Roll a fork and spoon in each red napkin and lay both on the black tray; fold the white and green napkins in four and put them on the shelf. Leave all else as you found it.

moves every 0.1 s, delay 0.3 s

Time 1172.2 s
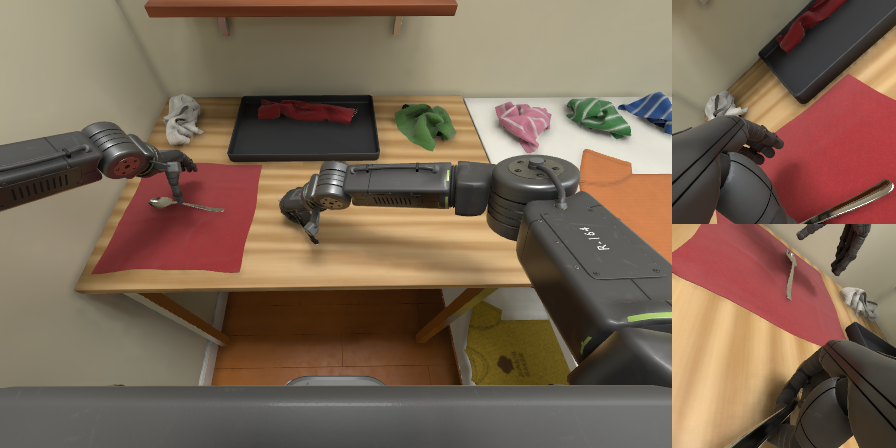C557 R480643344500600500415500552000t514533590i516542591m506536557r492534551l482534546e568576308 L416627359503600495502495400081t513511603i518411604m503410605r490410602l477412586e382553276 E500557

L504499498
hold
hold
hold
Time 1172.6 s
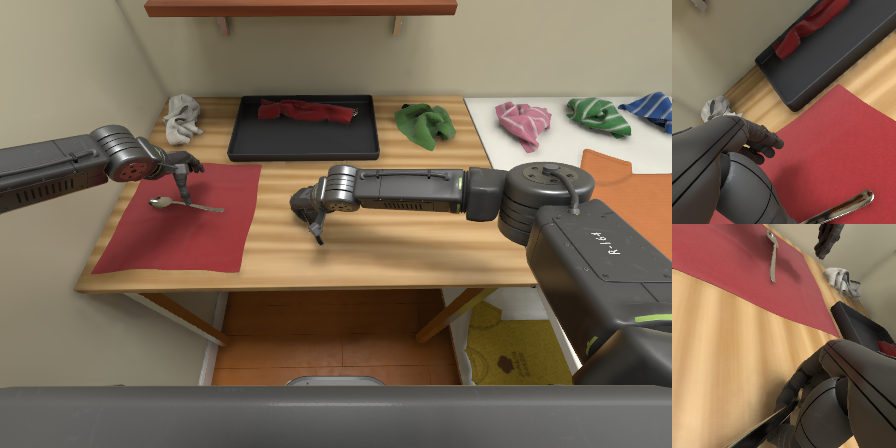C557 R483643345500600500420499560000t514533590i516542591m506536557r492534551l482534546e570577307 L420627358505600496501496400081t513511603i518411604m503410605r490410602l477412586e383553276 E500557

Rl501499500
Rt501503499
Ri501497498r500501499
Rt501504498m500501500l500500499
Rm500501499r500501498l500501499
Ri500496498m500501498l500501499
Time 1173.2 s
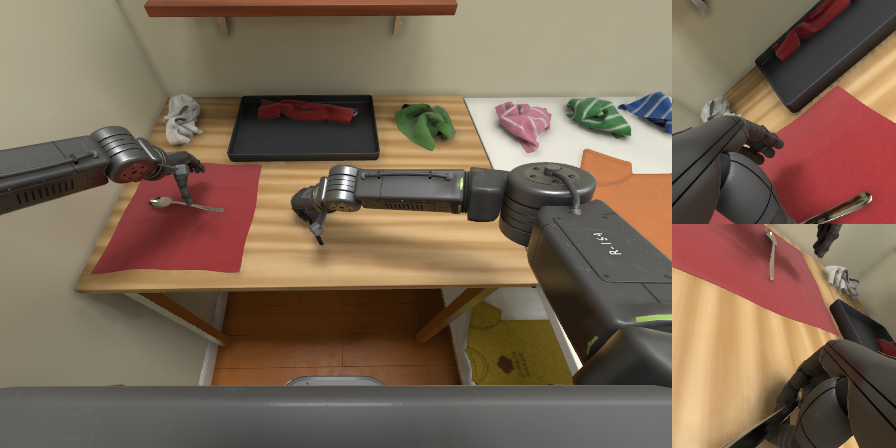C557 R484643345500600500420500560000t514533590i516542591m506536557r492534551l482533546e570577306 L420627358506600496502496400081t513511603i518411604m503410605r490410602l477412586e382553276 E500557

Rt500502499i500498499l500501499
Rm500499500
Rm500499501r500500501l500500501
Rm500500502l500499501
